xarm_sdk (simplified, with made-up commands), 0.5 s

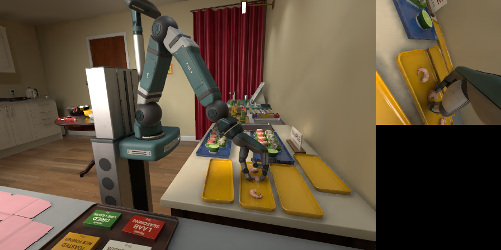R 505 -172 19, 7 -42 -90, 99 17 0, 13, tips 14 27 124, 16 67 125, 6 43 69. Base. Camera 465 -730 314, -29 93 -23, 96 29 -4
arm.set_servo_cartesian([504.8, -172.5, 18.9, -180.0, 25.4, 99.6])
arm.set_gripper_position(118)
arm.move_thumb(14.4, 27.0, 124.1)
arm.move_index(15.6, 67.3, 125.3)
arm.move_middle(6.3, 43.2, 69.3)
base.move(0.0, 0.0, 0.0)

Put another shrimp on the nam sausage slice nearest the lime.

arm.set_servo_cartesian([504.6, -180.9, 17.7, -179.9, 12.3, 83.4])
arm.set_gripper_position(72)
arm.move_thumb(15.6, 30.3, 123.6)
arm.move_index(16.0, 63.8, 124.7)
arm.move_middle(6.2, 43.2, 69.2)
